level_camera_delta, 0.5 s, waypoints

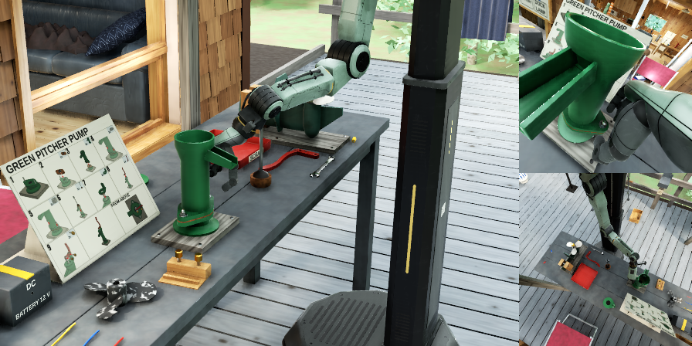R -116 873 2010, -6 97 -23, -96 0 27, 36, tips 20 18 139, 20 93 137, 8 53 89, -13 48 79. Base. Camera 1761, 0 38 92, 100 -1 0

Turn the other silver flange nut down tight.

R486499508500500500479t502514490i502486493m500500500r500500500 B500500500
